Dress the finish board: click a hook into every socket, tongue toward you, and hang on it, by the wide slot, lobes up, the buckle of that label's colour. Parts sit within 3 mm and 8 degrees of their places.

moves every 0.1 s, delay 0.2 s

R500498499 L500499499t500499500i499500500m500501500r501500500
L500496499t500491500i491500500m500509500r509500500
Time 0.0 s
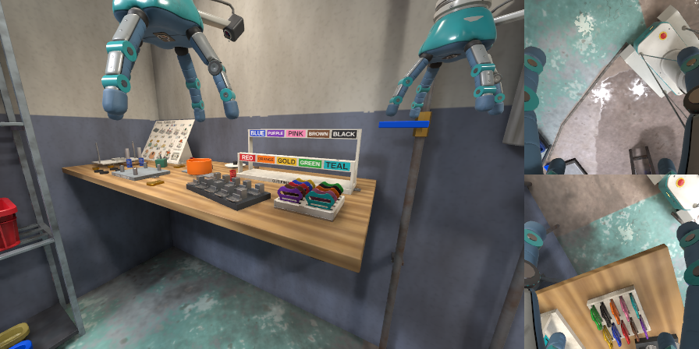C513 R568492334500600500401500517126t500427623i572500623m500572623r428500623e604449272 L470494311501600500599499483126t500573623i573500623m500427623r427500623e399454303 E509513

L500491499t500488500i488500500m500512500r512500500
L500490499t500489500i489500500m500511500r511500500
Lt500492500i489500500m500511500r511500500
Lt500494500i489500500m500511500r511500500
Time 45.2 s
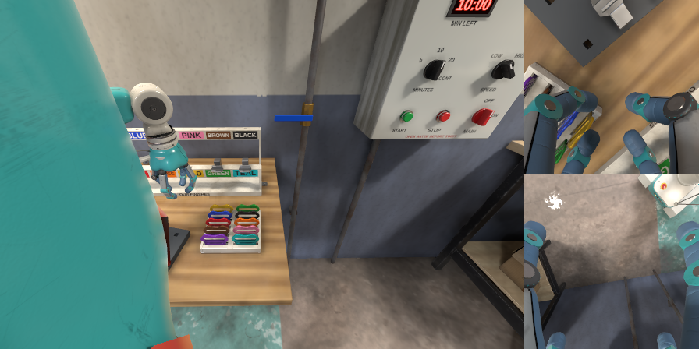C535 R622484250501600499444501583126t500427623i572500623m500572623r428500623e603461188 L441581348500600500401500511035t500524623i525500623m500476623r476500623e383517306 E555535

L471516462499504500500
L475521468500503500500
L481524475
L488522484
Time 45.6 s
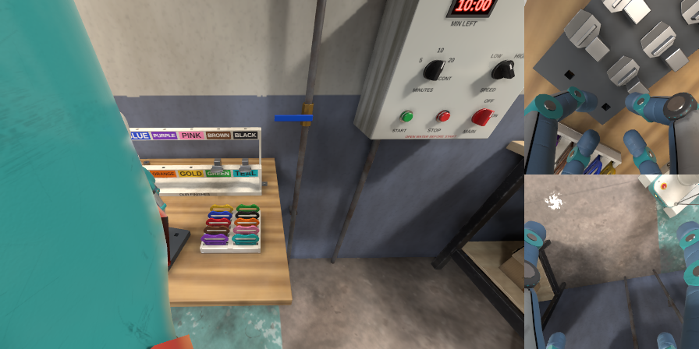C535 R622484250501600500444501583126t500427623i572500623m500572623r428500623e603461188 L428588331500600500402500518035t500524623i525500623m500476623r476500623e373511288 E555535

L495516493
L498508498
hold
hold
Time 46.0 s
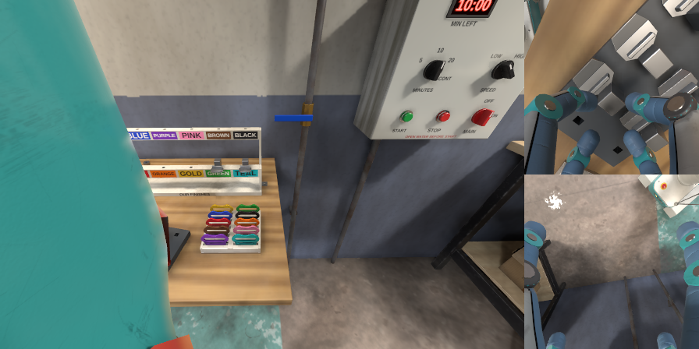C535 R622484250501600500444501583126t500427623i572500623m500572623r428500623e603461188 L422596324500600500402500519035t500524623i525500623m500476623r476500623e373511281 E555535

hold
L500506499t500496500i495500500m500504500r504500500
L500513499
L500512500t500496500i495500500m500504500
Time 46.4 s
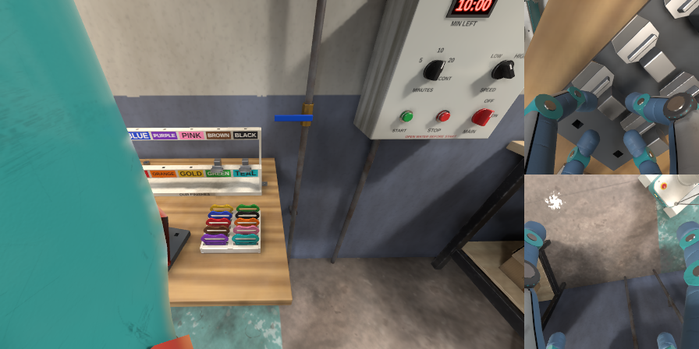C535 R622484250501600500444501583126t500427623i572500623m500572623r428500623e603461188 L422598323500600500402500519035t500524623i525500623m500476623r476500623e373511281 E555535

L500508500t500496500i495500500m500504500r504500500e504507498
Lt500496500i495500500m500504500r504500500e503505497
L499500500t500496500i495500499m500504500
Lt500496500i494500499m500504500r504500500
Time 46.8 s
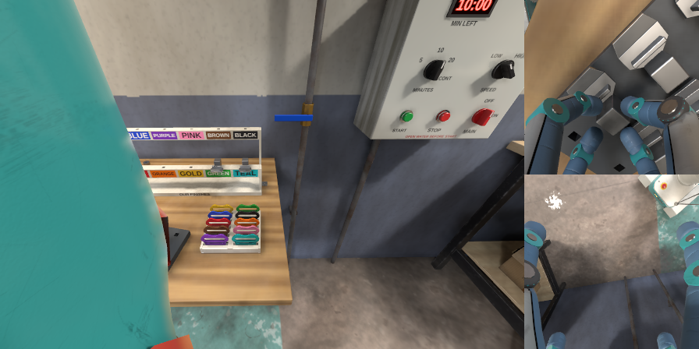C535 R622484250501600500444501583126t500427623i572500623m500572623r428500623e603461188 L422603323500600500402500519025t500519623i519500623m500481623r481500623e375514280 E555535

L500500500t500495500i495500500m500504500r504500500
Lt500501500i501500500m500505500r499500500
Lt500493496i490500495m500510495r510500495
Lt500479487i471500480m500528481r529500481
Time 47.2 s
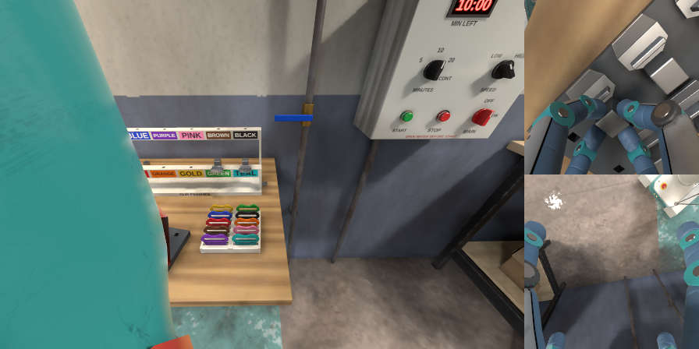C535 R622484250501600500444501583126t500427623i572500623m500572623r428500623e603461188 L422603323500600500402500519018t500515624i515500624m500484623r483500623e375514280 E555535

Lt500469476i460500462m500539463r540500464
L500497500t500467472i458500456m500541457r542500458
L500491500t500468473
L499482500i459500457m500540458r541500459
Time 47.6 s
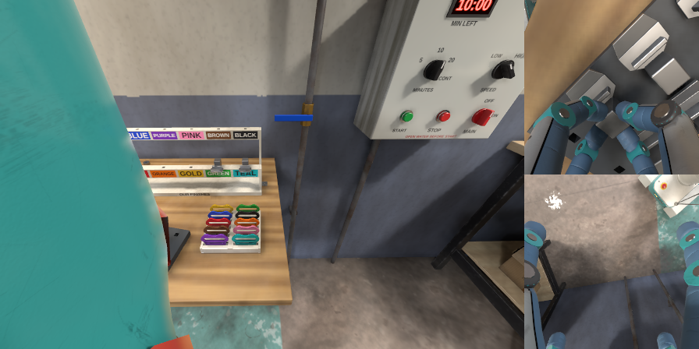C535 R622484250501600500444501583126t500427623i572500623m500572623r428500623e603461188 L422603323500600500402500519013t500513622i513500622m500487622r485500622e375515280 E555535

L500471503
L502462508
L505462518500499500500
L508467530500498500500
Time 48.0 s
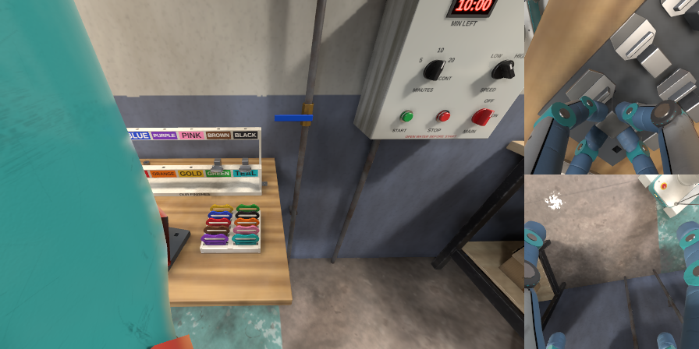C535 R622484250501600500444501583126t500427623i572500623m500572623r428500623e603461188 L422594324500600500402500519013t500513622i513500622m500487622r485500622e373511281 E555535

L511476541500497500500e507504532
L513483547500495500500
L513487549500494500500
L513488548500494500500
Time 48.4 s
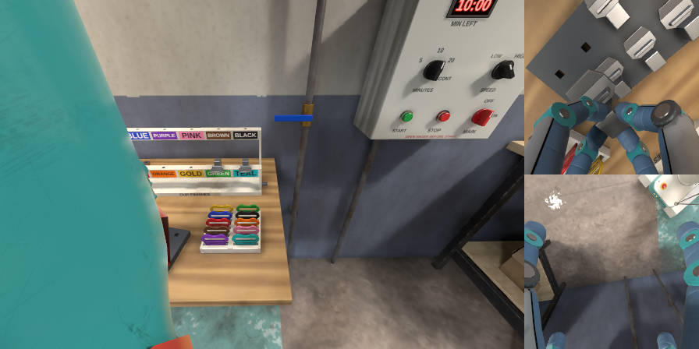C535 R622484250501600500444501583126t500427623i572500623m500572623r428500623e603461188 L426582339500600500401500516013t500513622i513500622m500487622r485500622e372508291 E555535

L513487548500494500500
L512488548500494500500
L512490549501494500500
L511493549501495500500
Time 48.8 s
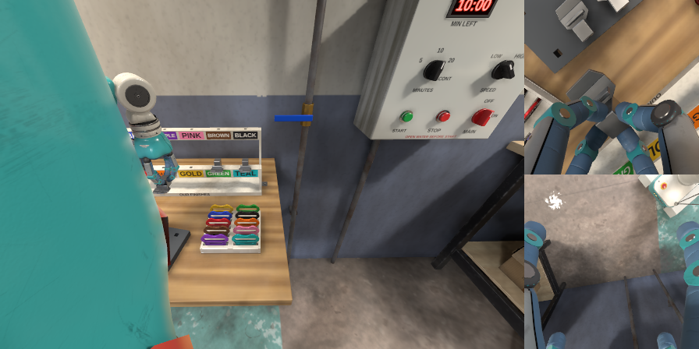C535 R622485250501600500444501583126t500427623i572500623m500572623r428500623e603461188 L432576360500600500400500506013t500513622i513500622m500487622r485500622e380511308 E555535

L510496545500497500500
L508499540500498500500
L505501529
L502501518
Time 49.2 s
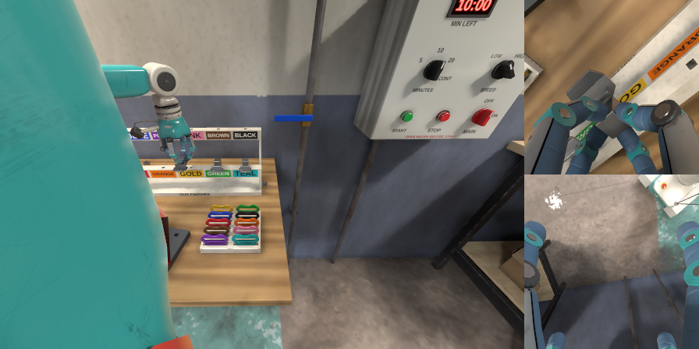C535 R622485250501600500444501583126t500427623i572500623m500572623r428500623e603461187 L437574379500600500400500500013t500513622i513500622m500487622r485500622e390512323 E555535

L500499508
L500499502
hold
hold
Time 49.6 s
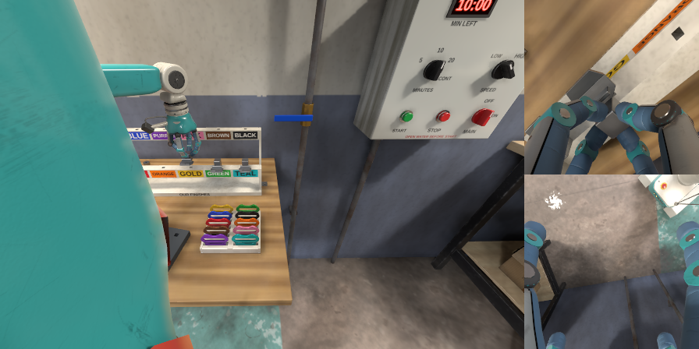C535 R622485250501600500444501583126t500427623i572500623m500572623r428500623e603461188 L439575388500600500400500500013t500513622i513500622m500487622r485500622e396512330 E555535

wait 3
L499499499
hold
L499498499
hold
hold
L499504499
L499509499500499500500
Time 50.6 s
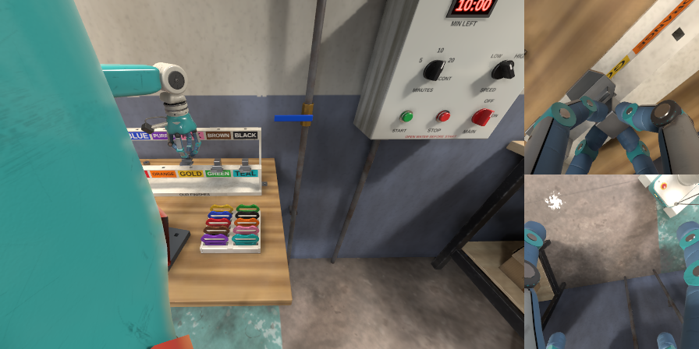C535 R622485250501600500444501583126t500427623i572500623m500572623r428500623e603461188 L439575388500600500400500500013t500513622i513500622m500487622r485500622e396512329 E555535

L500510499
L500509499
L499509499
L499508499
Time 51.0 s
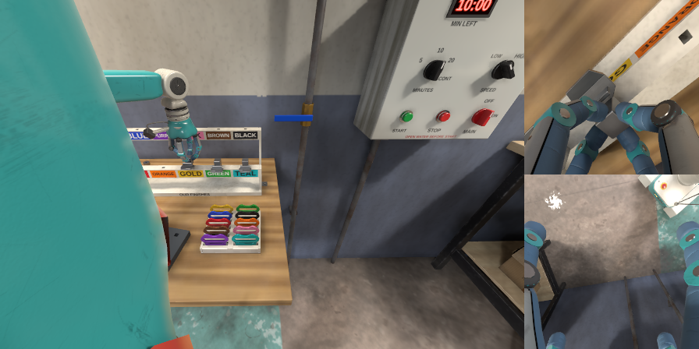C535 R622485250501600500444501583126t500427623i572500623m500572623r428500623e603461188 L439578388500600500400500499013t500513622i513500622m500487622r485500622e397514329 E555535

hold
L499501499
L499501499
hold
